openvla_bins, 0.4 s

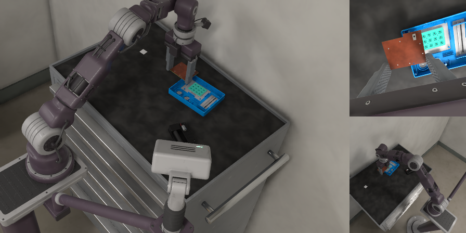R 14 -143 1472, -9 65 75, 72 56 -40, 73. Camera 1061, 9 -66 -75

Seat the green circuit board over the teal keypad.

158 158 120 128 123 122 162
